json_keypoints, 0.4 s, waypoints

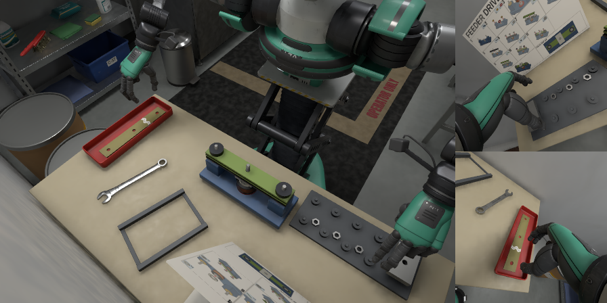R 402 -338 953, -1 1 -100, 98 -20 -1, 54, tips 15 12 125, 24 81 125, 7 81 125, -10 40 66, -22 39 60. L 412 414 945, 0 0 -100, -100 1 0, 96, tips 15 9 124, 24 -101 126, 7 -103 125, -10 -41 66, -21 -40 59. Base. Camera 772 282 1542, -46 -38 -80, -60 80 -3
{"right": {"points": [402.3, -340.1, 1073.2, 365.4, -331.2, 953.5, 438.0, -345.7, 952.9], "thumb": [14.8, 11.8, 124.6], "index": [23.5, 80.7, 125.2], "middle": [6.6, 80.9, 125.2], "ring": [-10.0, 40.4, 66.1], "little": [-21.5, 39.3, 59.6]}, "left": {"points": [412.5, 414.0, 1064.5, 354.1, 414.7, 944.7, 470.1, 413.8, 944.3], "thumb": [14.9, 9.3, 123.6], "index": [23.9, -101.0, 125.9], "middle": [6.7, -102.9, 124.8], "ring": [-9.7, -40.6, 66.0], "little": [-21.1, -39.7, 58.8]}, "base": [0.0, 0.0, 0.000]}

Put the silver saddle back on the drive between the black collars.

{"right": {"points": [402.5, -339.9, 1073.3, 365.5, -331.9, 953.6, 438.0, -345.2, 953.0], "thumb": [14.9, 12.5, 124.6], "index": [23.5, 80.9, 125.2], "middle": [6.6, 81.0, 125.2], "ring": [-10.1, 40.4, 65.4], "little": [-21.4, 39.4, 59.2]}, "left": {"points": [403.8, 470.2, 1028.9, 345.4, 471.1, 909.1, 461.4, 470.4, 908.8], "thumb": [14.8, 10.6, 124.1], "index": [24.2, -102.8, 125.7], "middle": [6.7, -102.7, 125.1], "ring": [-9.7, -40.6, 65.5], "little": [-21.2, -38.7, 59.7]}, "base": [-0.2, 0.0, 0.000]}
